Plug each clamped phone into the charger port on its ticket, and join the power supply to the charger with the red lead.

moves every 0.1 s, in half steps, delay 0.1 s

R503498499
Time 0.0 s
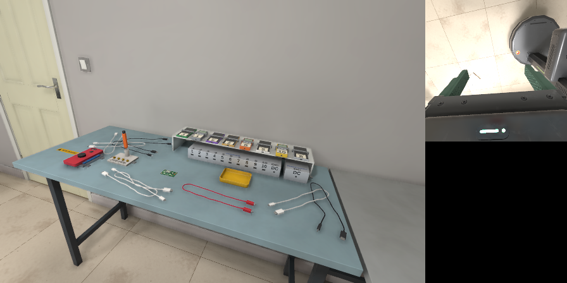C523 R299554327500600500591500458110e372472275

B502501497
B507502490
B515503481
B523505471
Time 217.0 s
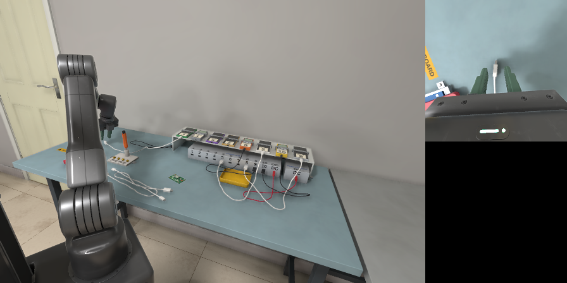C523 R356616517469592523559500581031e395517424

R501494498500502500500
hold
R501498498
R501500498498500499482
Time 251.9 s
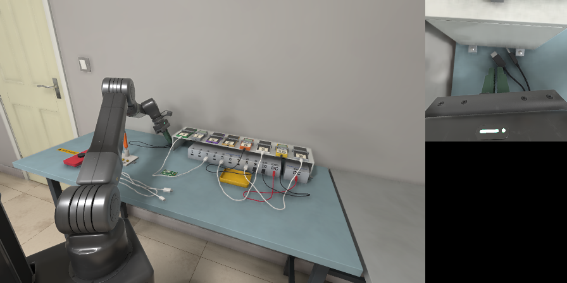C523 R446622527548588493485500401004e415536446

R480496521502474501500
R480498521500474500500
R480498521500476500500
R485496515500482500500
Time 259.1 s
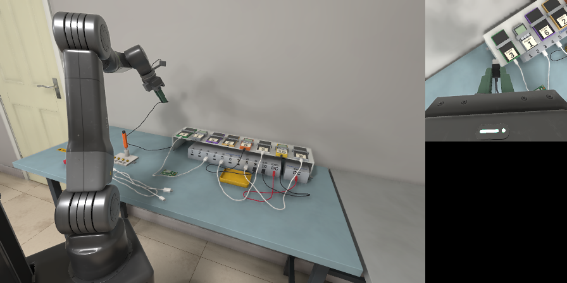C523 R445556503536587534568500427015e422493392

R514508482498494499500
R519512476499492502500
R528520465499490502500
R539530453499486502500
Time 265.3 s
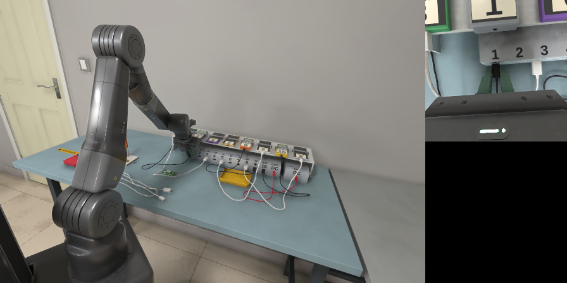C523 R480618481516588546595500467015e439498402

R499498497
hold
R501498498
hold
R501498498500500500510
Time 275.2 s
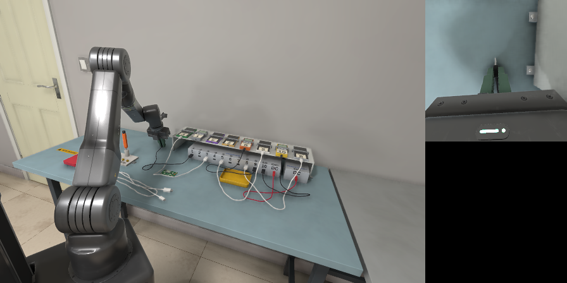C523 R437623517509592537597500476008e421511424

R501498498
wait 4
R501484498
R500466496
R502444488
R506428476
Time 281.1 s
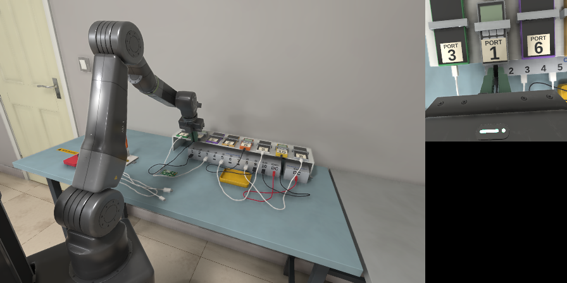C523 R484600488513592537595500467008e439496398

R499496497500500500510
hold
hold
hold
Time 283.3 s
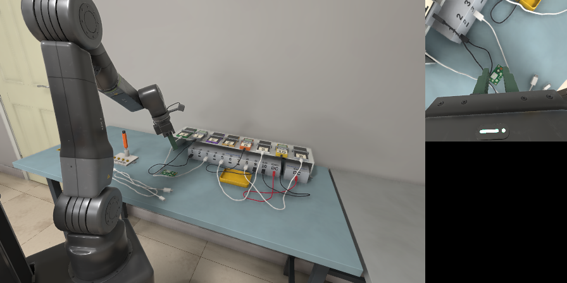C523 R465593448533594511530500405026e427487368

R457502410500566504500
R456500411500566504500
R458500417500562504500
R462500426500554504500
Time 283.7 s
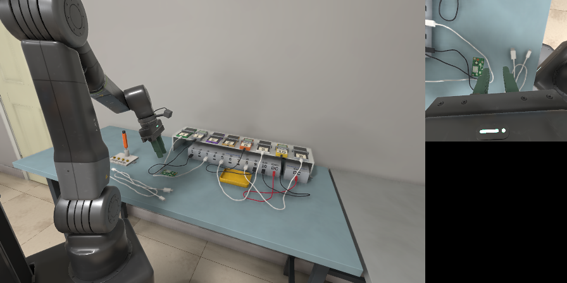C523 R455593429532595495482501402026e427487357

R467502438500546504500
R474500450500538504500
R481500463499526502500
R487500473499514502500
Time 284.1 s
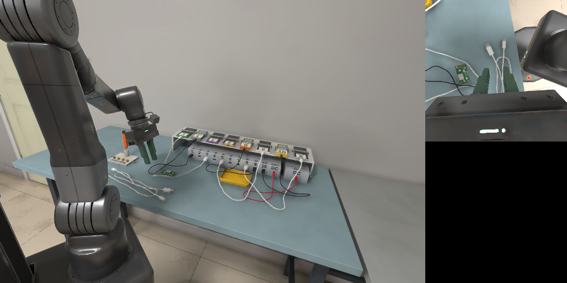C523 R449593416527595486453501412026e428487348

R494500486
R498500495
hold
hold
hold
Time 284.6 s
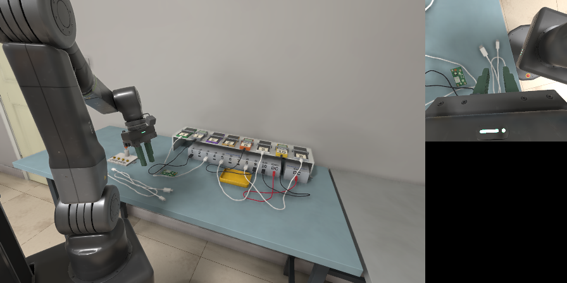C523 R448593413525596485449500414026e429487345

hold
R502500501
R501500503
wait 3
R504500497
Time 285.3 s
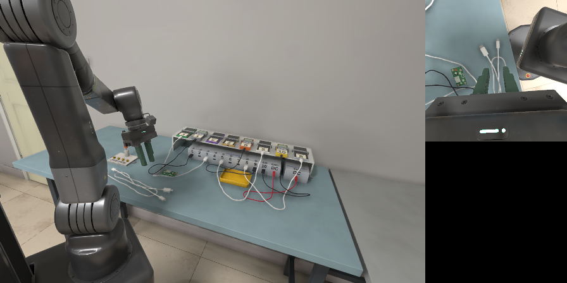C523 R448593414525596485449500414026e428487346

R507502495
R515512488499502497500
R524528481497502494500
R535544473495500493500
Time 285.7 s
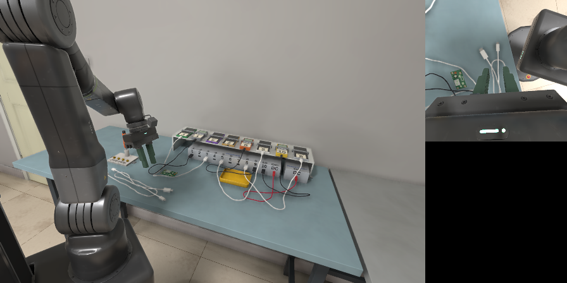C523 R450595412527595484449500414026e428487345

R543556466496500491500
R538562466496500491500
R529560475497500494500
R516548486497500496500
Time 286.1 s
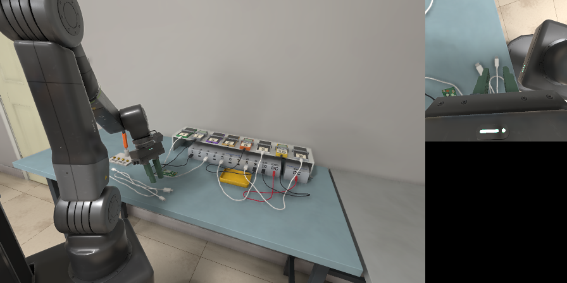C523 R458607405532593481449500414026e427487353

R507536495
R503520499
hold
hold
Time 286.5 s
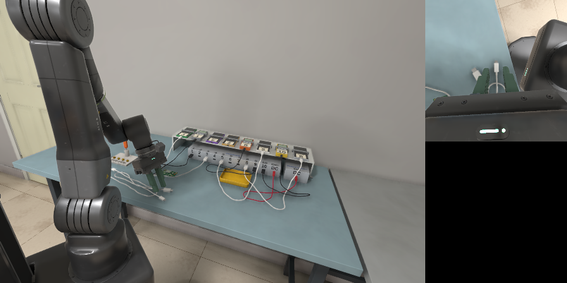C523 R459614404533592480449500414026e427487362

hold
R501508498500502500500
R504520497500506500500
R506532497500508500500
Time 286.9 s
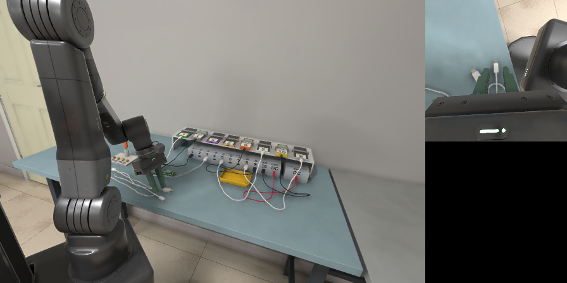C523 R459615404533592480448500415026e427487363

R506538497500508500500
R505534498500506500500
R503526499
R500514500
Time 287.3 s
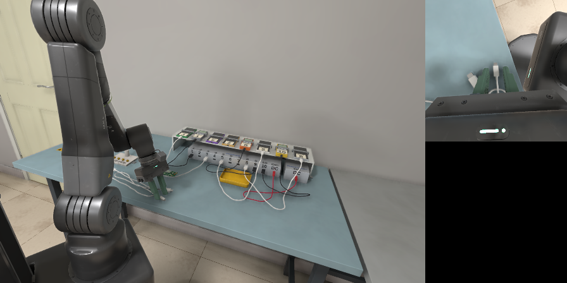C523 R461622404532592478443500418026e427488374

hold
hold
R501500498502500501474
hold
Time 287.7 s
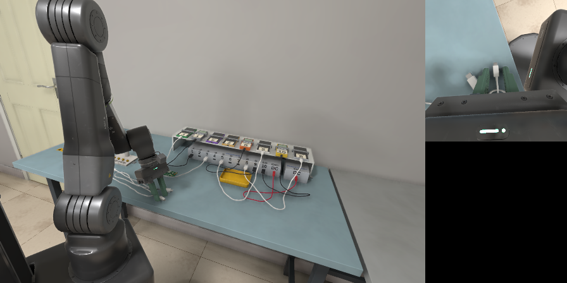C523 R460623404532592478443500418026e427489377

R501500498500500500500
hold
hold
hold
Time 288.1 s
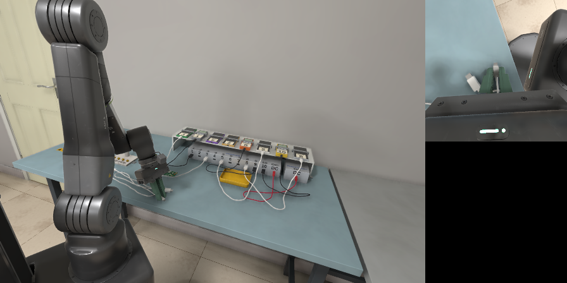C523 R461624404532592478443500418010e427489376

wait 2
R500484500
R500464500
R501442503500494500500
R501426507499488497500
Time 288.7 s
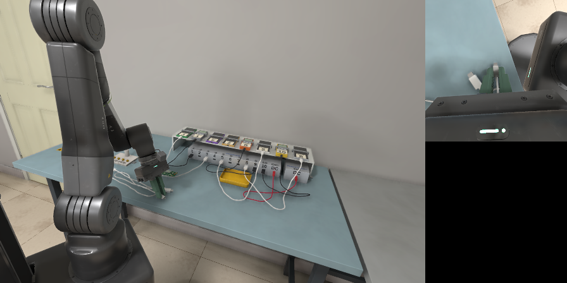C523 R461620404532592478443500418010e427488371

R501406514497478496500
R501392519497470496500
R501382523497466496500
R503378524498464495500
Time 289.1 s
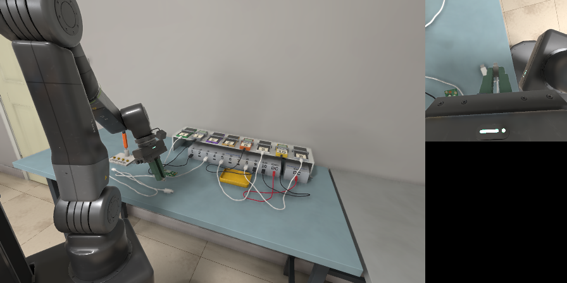C523 R461601407536592483457500410010e427487349

R502378526498464495500
R502376526498464495500
R506376528498462495500
R509380530498460495500
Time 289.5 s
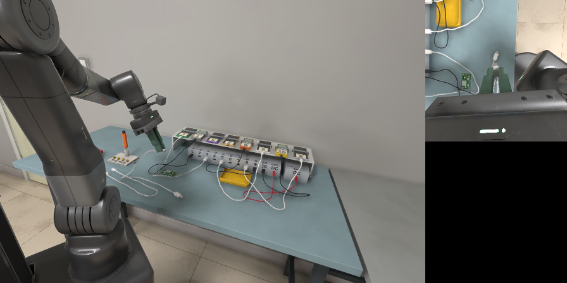C523 R461574412543590493482501402010e429490331

R520396540498456495500
R530414550499454497500
R544446557500454500500
R554478560500458500500
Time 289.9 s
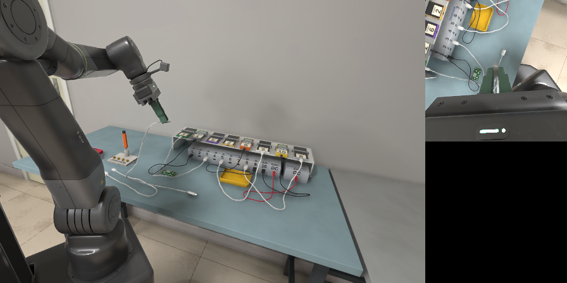C523 R464552420545589506514500401010e429491326

R552502555499466502500
R544514546499472502500
R532516530500482500500
R522512518502490501500
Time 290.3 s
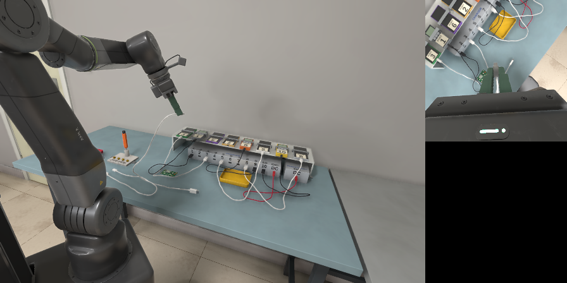C523 R475550431540590517539500408010e424489334

R518510514501492503500
R518514517499490502500
R528522528499484502500
R538532538499478502500
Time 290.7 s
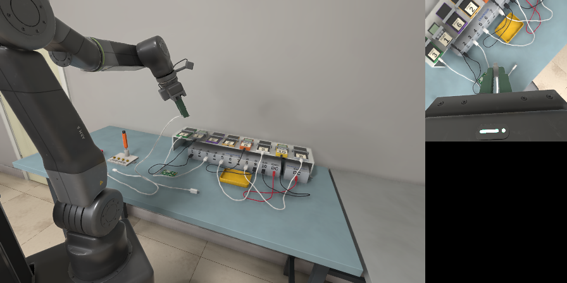C523 R479553435538590520546500411010e423488339

R548548550498472504500
R552560559496464503500
R552574568497458501500
R548586573499456502500
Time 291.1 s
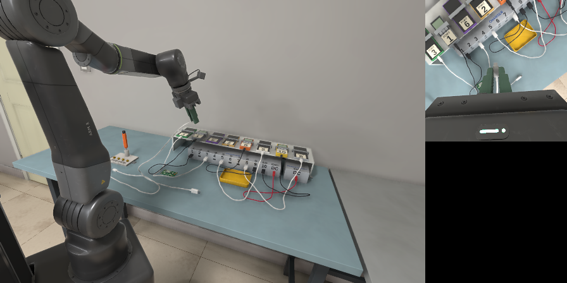C523 R489563445531592526564500423010e426487353

R537594572499454502500
R527598569500454500500
R521596563501458498500
R517586559502464501500
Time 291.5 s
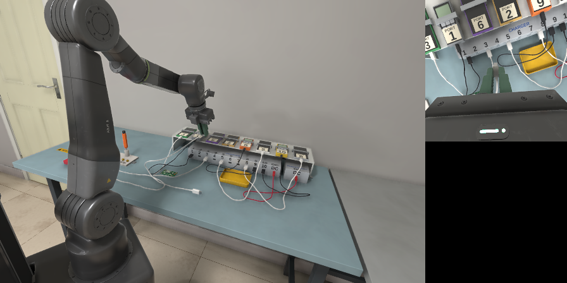C523 R497582461520592533585500448010e435489374

R516568556502474501500
R515548553500484500500
R512528541
R508514527
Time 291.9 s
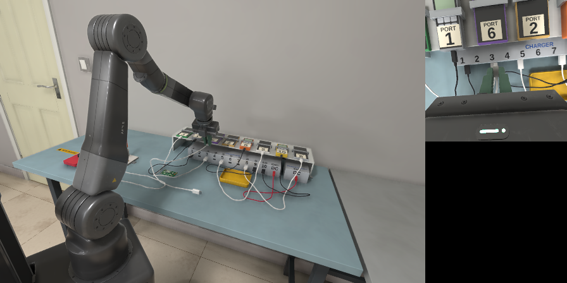C523 R501598473513592537594500466010e444494391

R505506516
R502502508
hold
hold
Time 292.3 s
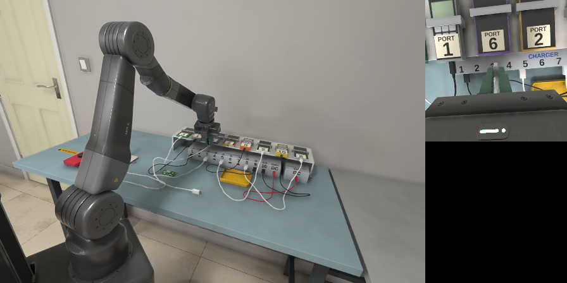C523 R503600478513592537594500467010e446496395

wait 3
R497498496
hold
hold
R499498497
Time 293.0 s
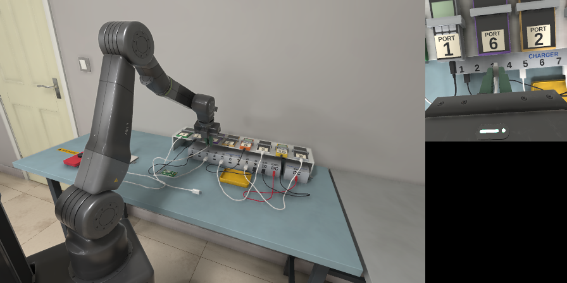C523 R502600478513592537594500467010e446496395

hold
R500498500
R503498506500498500500
R504498514
R505498516
R505500516503500499500
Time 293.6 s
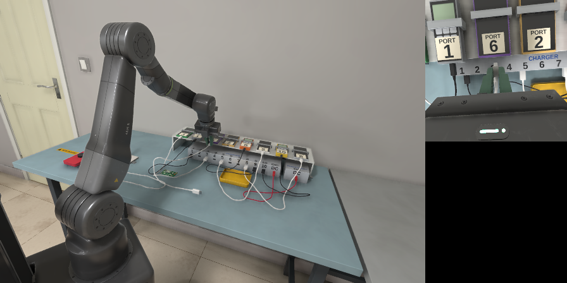C523 R503600479513592537595500467010e447496396

R504500514
R505498512
R505498516504500497500
R506498519506500497500
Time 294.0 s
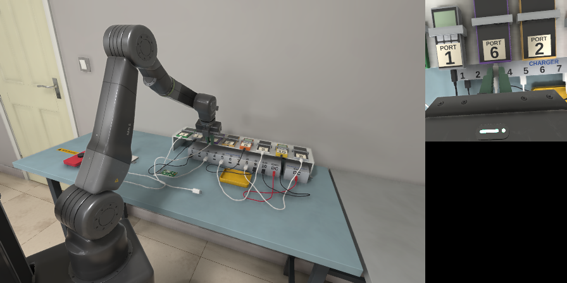C523 R504600482512592537595500467010e448497398

R506498519
hold
hold
hold
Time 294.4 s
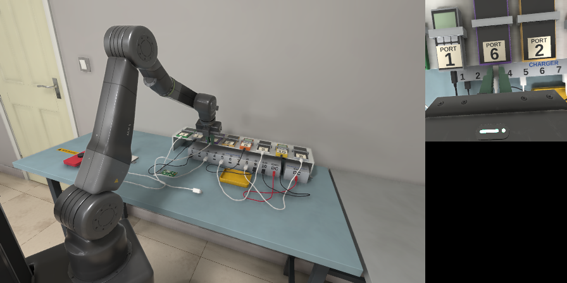C523 R504600482513592537595500467010e448498399

hold
R506498519508500498500
R508498523
R508498523508500498500
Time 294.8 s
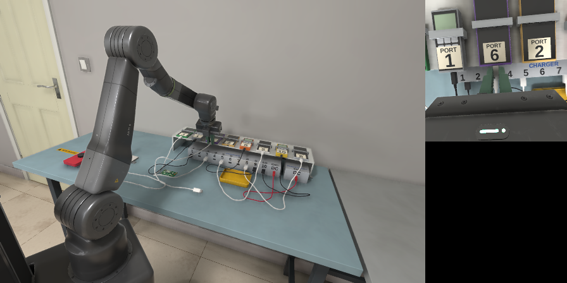C523 R504600483513592538594500467010e448498399

hold
hold
hold
R503498511504500497500
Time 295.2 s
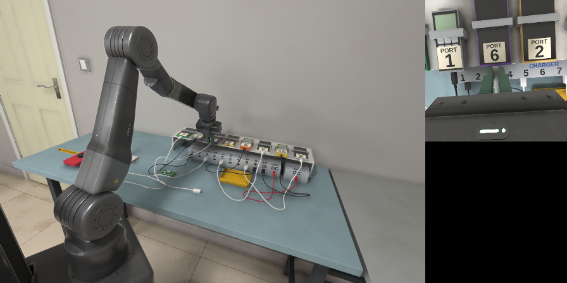C523 R504600483513592538595500467010e448498399

R500498500500500500500
R497498496500500500500
hold
hold
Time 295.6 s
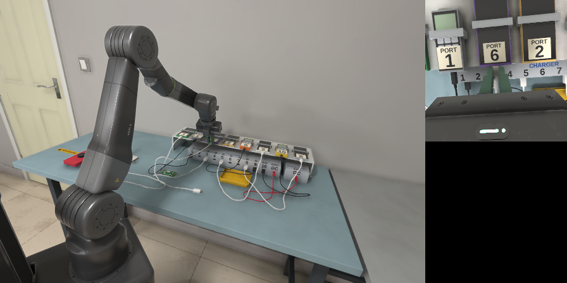C523 R504600483513592538595500467010e448498399

R499498497500500500510
hold
hold
hold
hold
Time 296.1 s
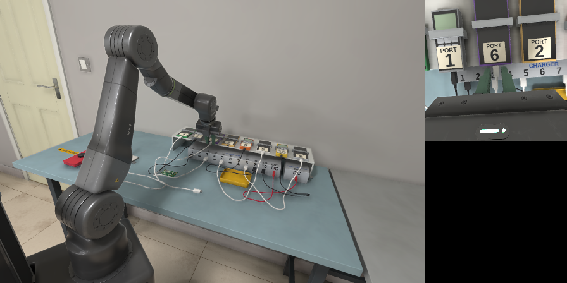C523 R504600483513592538595500467020e448497398

hold
R497484494
R494472486
R492470473500506500500
R490476463500514500511
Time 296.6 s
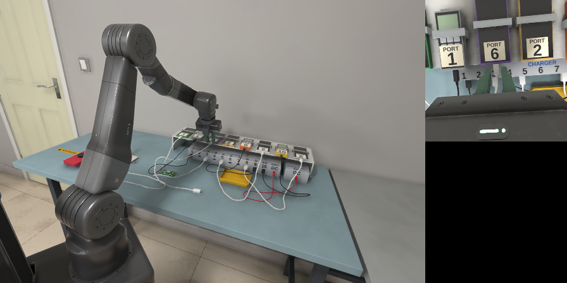C523 R504597481513592538595500467020e447496396

R489488453500522500500
R486504441500530500500
R483514425500542500500
R481516411500550500500
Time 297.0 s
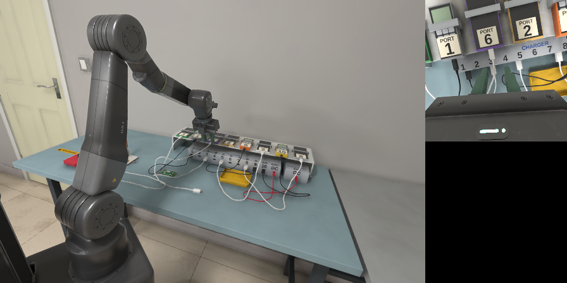C523 R501595472519592535588500453031e442493389

R479520398500556500500
R478522391500562500500
R476522388500564500500
R476522388499564502500
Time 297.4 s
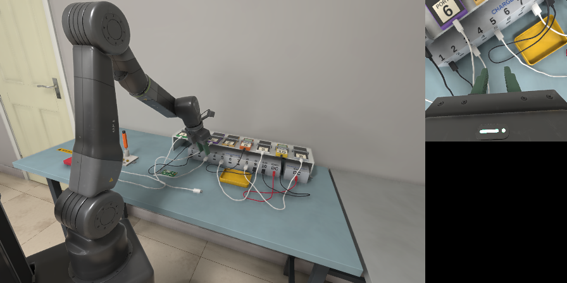C523 R497600451531592525562500422031e436489378

R477522393499562502500
R480520401500558500500
R482518414500550500500
R484516428500542500500
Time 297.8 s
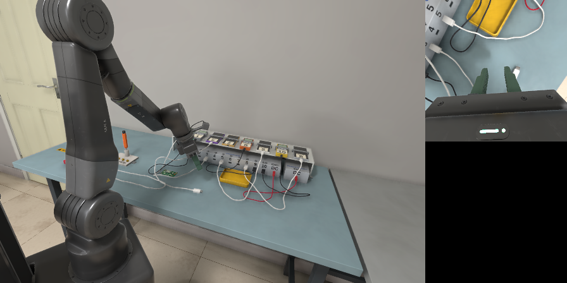C523 R492604428538592509522500403031e432488368

R488522446499532502500
R491528461499522502500
R496534478500514500500
R498532492
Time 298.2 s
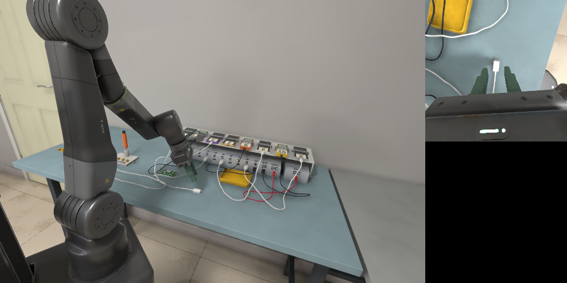C523 R490609416539592499498500400031e431487367

R499520497
hold
hold
hold
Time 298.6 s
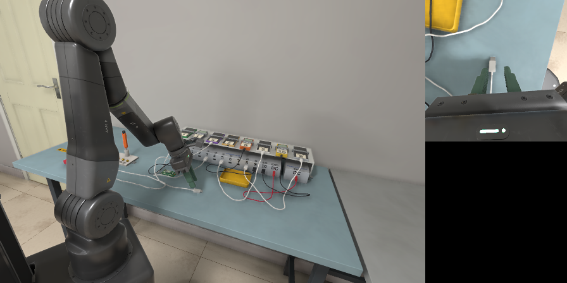C523 R489614415539592499495501400031e433488370

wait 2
R501500503
hold
R502500501
hold
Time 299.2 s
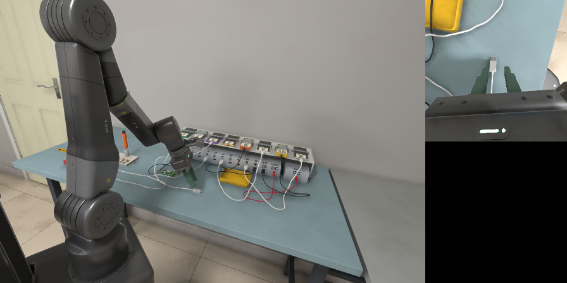C523 R489614415539592499495501400031e433488371

hold
hold
R504508502500506500500
R507518504500510500500
R511530508499516502500
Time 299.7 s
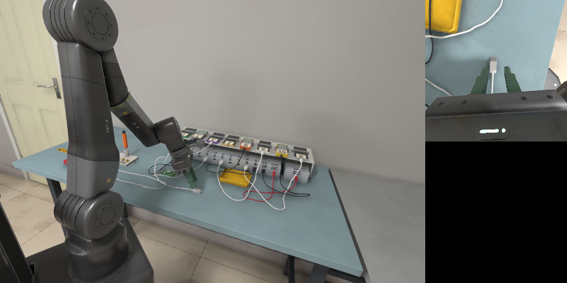C523 R490615415539592498492501400031e434488372

R511536508499518502500
R510536507500514500500
R504530502
R500518500
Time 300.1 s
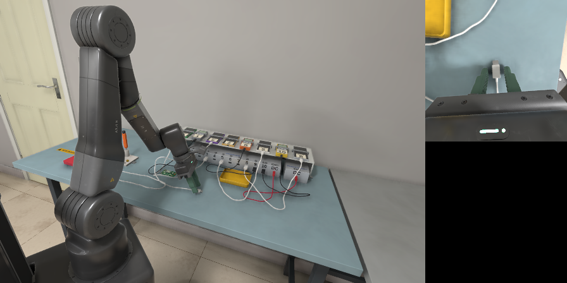C523 R492622417538592493482500402031e439491383

hold
R500498500500500500500
R500498500500500500469
hold
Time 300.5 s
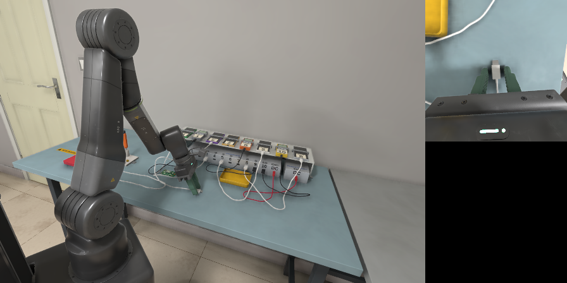C523 R492624417538592493482500402031e440492385

hold
hold
hold
hold
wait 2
